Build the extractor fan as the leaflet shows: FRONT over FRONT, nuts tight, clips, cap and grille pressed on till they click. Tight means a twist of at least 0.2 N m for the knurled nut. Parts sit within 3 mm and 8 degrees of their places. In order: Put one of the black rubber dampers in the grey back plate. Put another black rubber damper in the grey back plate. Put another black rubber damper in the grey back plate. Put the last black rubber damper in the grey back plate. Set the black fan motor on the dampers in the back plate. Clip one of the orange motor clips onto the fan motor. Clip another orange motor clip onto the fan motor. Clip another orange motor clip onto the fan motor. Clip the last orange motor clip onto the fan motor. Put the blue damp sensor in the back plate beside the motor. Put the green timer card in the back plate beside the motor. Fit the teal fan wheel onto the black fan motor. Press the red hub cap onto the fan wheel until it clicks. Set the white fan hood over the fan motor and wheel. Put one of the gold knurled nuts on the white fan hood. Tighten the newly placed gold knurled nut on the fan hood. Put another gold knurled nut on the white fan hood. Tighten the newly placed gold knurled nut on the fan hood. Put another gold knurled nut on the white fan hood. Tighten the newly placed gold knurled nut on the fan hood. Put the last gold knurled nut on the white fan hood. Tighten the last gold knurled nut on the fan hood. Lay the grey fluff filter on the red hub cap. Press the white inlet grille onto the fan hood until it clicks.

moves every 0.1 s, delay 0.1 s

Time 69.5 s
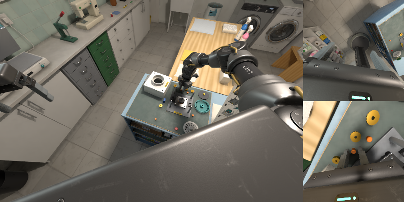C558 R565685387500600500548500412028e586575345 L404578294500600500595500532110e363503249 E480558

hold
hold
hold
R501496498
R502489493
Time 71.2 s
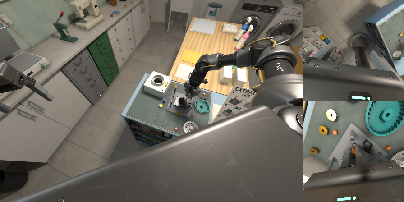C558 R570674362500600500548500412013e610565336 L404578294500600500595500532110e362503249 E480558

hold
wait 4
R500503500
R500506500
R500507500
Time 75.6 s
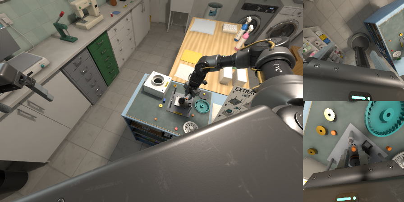C558 R570674362500600500549500413028e610566336 L404578294500600500595500532110e363503249 E480558

R503453507500488500500
R504451511500482499500
R505456514500476499500
R506469517500471500500
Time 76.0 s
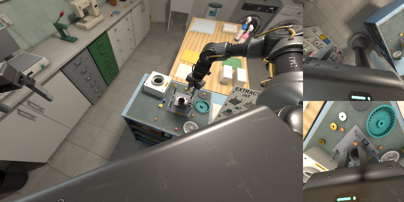C558 R571656365500600500564500423028e613556335 L404578294500600500595500532110e363503249 E480558

R506485520500467500500
R507504521499466500500
R507521522500465499500
R508537520500467499500e481515511
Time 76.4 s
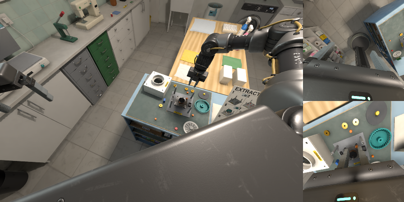C558 R574652373500600500590500456028e612551336 L404578294500600500595500532110e363503249 E480558

R506547518501471500500e478522513
R505550514501476500500
R503546510501482500500
R503536506501489500500e489527502
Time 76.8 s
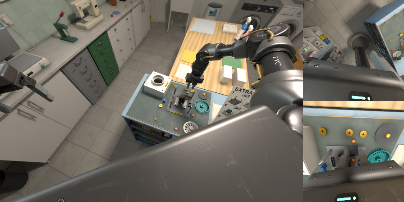C558 R576669379500600500600499491028e604559340 L404579294500600500595500532110e363503249 E480558

R501525503e494522500
R501515500
R499509500
R500505500500500500500
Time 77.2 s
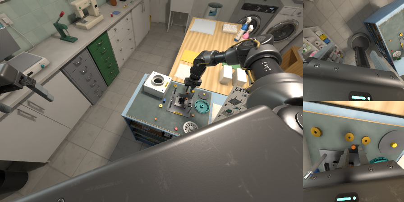C558 R577678380500600500600500498028e601567341 L404579294500600500595500532110e362503249 E480558

hold
hold
hold
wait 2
R500503499
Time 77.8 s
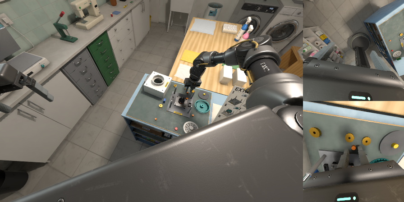C558 R577679380500600500600500498028e600568341 L404578294500600500595500532110e362503249 E480558

R500507499
R500511499
R500511500
R500510500
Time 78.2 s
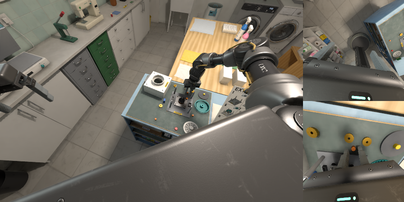C558 R577682380500600500600500498028e600570341 L404578294500600500595500532110e363503249 E480558

R500508500
R500505499
hold
hold
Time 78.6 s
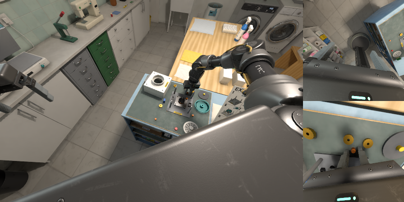C558 R577685380500600500600500498028e598572341 L404578294500600500595500532110e362503249 E480558

R500500500500500500472
hold
hold
hold
R500498500
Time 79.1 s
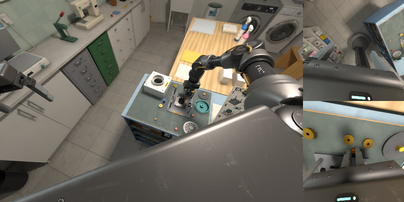C558 R577685380500600500600500498013e598572341 L404578294500600500595500532110e362503249 E480558

R500492500
R499485499
R494480497
R487477493
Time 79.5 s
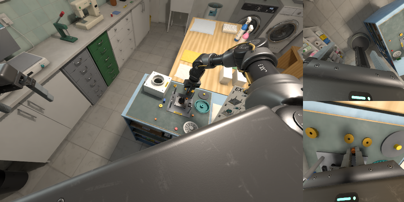C558 R576681379500600500600500498013e600570341 L404579294500600500595500532110e362503249 E480558

R479476489
R472477485
R466485481
R463493480
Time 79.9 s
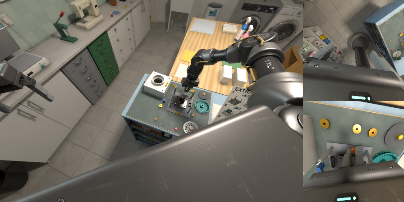C558 R568673375501600500600499498013e601565341 L404578294500600500595500532110e362503249 E480558

R465501481
R472505485e485503506
R481506489
R488505494
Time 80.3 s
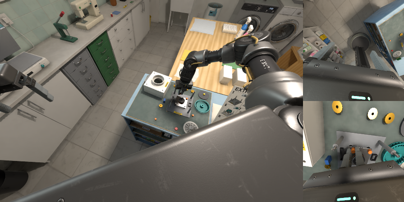C558 R556673369501600500600499498013e597565343 L404578294500600500595500532110e363503249 E480558

R494503496
hold
hold
hold
hold
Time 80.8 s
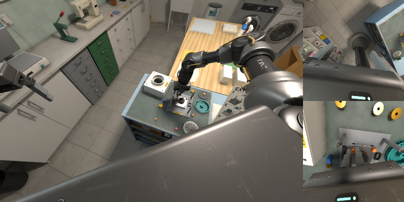C558 R554674368500600500600500498013e595566344 L404578294500600500595500532110e363503249 E480558

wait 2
R500502500
R500505501
R500507501
R500506500
R500505499
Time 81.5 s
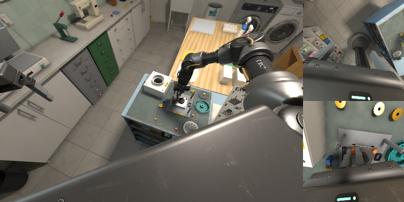C558 R554675368500600500600500498013e594567344 L404578294500600500595500532110e363503249 E480558

R500504498
R500503498
R500502499
R500502500
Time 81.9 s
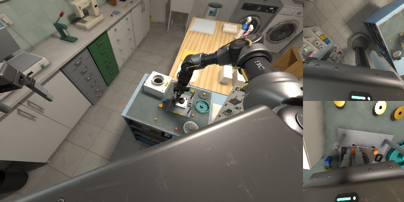C558 R554677368500600500600499498013e594568344 L404578294500600500595500532110e363503249 E480558

R500502501
hold
hold
hold
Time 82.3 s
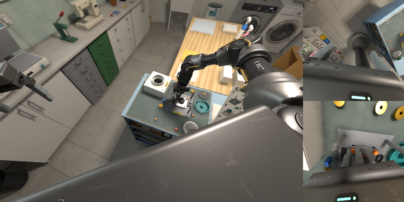C558 R554678368500600500600500498013e594568344 L404578294500600500595500532110e363503249 E480558

R500503500
R500505500
R500506500
R500505500
R500505500
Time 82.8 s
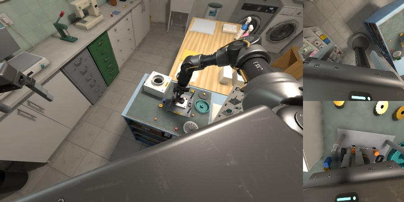C558 R554679368500600500600500498013e593569344 L404578294500600500595500532110e363503249 E480558

hold
hold
R500503500
R500501500
R500500500
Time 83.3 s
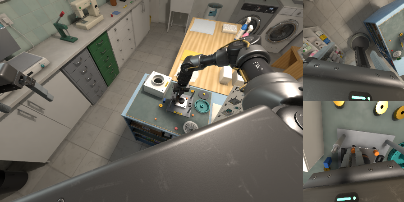C558 R554679368501600500600499498013e593569344 L404578294500600500595500532110e363503249 E480558

R500499500
hold
hold
hold
